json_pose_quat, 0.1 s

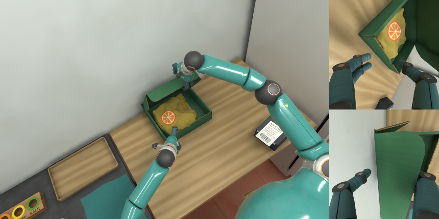R 723 -57 283, 48 3 -88, -88 -1 -48, 58, tips 0 -39 146, 12 37 147, -12 37 147. L 572 91 108, 55 -49 -68, 50 -46 74, 58, tips 0 39 145, 12 -37 147, -12 -36 147. Base. Camera 53 297 1189, 52 -19 -83, -53 -83 -15
{"right": {"position": [0.723, -0.057, 0.283], "rotation": [0.184, -0.693, 0.678, -0.165], "gripper": 0.058, "thumb": [0.000, -0.039, 0.146], "index": [0.012, 0.037, 0.147], "middle": [-0.012, 0.037, 0.147]}, "left": {"position": [0.572, 0.091, 0.108], "rotation": [0.364, 0.838, 0.370, 0.168], "gripper": 0.058, "thumb": [0.000, 0.039, 0.145], "index": [0.012, -0.037, 0.147], "middle": [-0.012, -0.036, 0.147]}, "base": [0.000, 0.000, 0.000]}

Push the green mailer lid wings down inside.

{"right": {"position": [0.723, -0.081, 0.282], "rotation": [0.190, -0.700, 0.668, -0.164], "gripper": 0.059, "thumb": [0.000, -0.039, 0.145]}, "left": {"position": [0.582, 0.121, 0.129], "rotation": [0.372, 0.844, 0.350, 0.164]}}
